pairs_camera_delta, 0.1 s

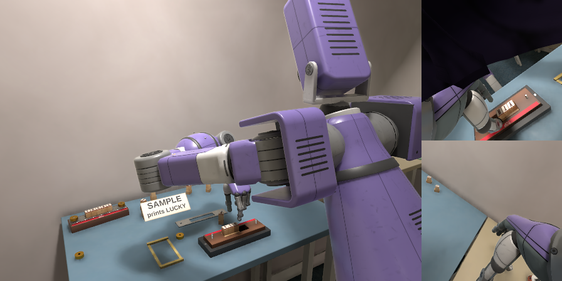R 426 44 1211, 1 96 27, -48 -23 84, 96, tips 15 -12 123, 21 106 124, 4 106 125, -13 107 122. L 75 225 921, 1 96 27, -46 -24 85, 27, tips 15 -17 124, 15 -75 126, 6 -43 71, -10 -40 63. Base. Camera 561, -1 -96 -27

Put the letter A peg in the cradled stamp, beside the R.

R: position x=+0 y=+0 z=+0 rotation rx=-0.1 ry=+0.0 rz=-0.1 | L: position x=-10 y=-14 z=+29 rotation rx=-0.3 ry=+10.7 rz=+2.8 grip=-1 thumb thumb_x=+0 thumb_y=-1 thumb_z=+0 index index_x=+0 index_y=+0 index_z=+0 middle middle_x=+0 middle_y=-1 middle_z=+3 ring ring_x=+0 ring_y=+0 ring_z=+2
